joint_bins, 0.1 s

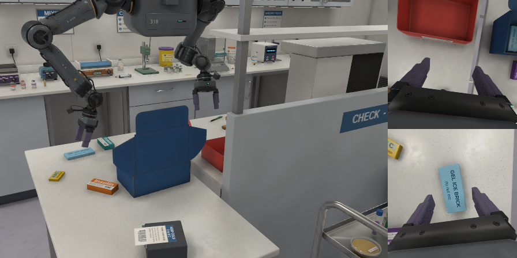R joints 25 70 -122 113 9 -61 -4, 43 -418 68, 5 -34 -94, -99 -15 0, 82. L joints -40 -5 -34 135 69 -59 128, 236 129 225, 37 -6 -93, 0 -100 7, 94. Torso joints 727. Base. Camera 1613 -672 725, -82 44 -36, 46 89 3

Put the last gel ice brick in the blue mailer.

126 124 130 119 124 134 131 207 128 128 128 128 128 128 128 255 128 128 128 128
